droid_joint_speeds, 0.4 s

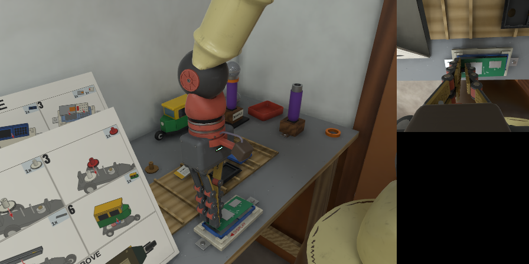R joints -29 11 0 141 8 33 12, 314 181 53, -11 2 -99, 18 -98 -4, 8. Torso joints 113. Camera -45 452 492, 72 -49 -49, -58 -82 -3

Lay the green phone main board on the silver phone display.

[0.00, 0.00, 0.01, 0.01, 0.00, -0.02, -0.01, 0.96, 0.000]
